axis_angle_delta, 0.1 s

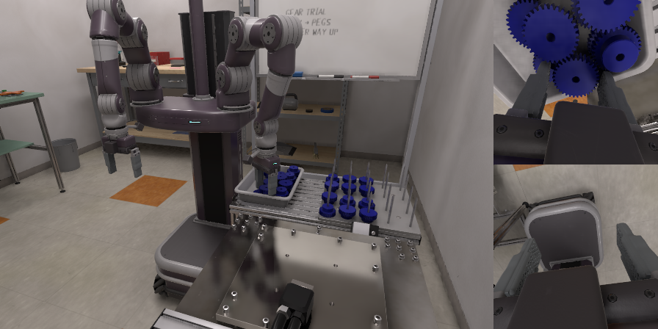R 333 -106 131, 0 0 -100, 0 -100 0, 94. L 166 336 52, 1 0 -100, 59 81 1, 59. Base. Camera 1045 582 524, -87 -31 -39, -33 94 -2

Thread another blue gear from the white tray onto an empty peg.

right position: 0.0 0.0 0.0
left position: 0.0 0.1 0.0; rotation: -0.72 0.69 0.00 0.1; gripper: 4.2
base: 0.0 0.0 0.0
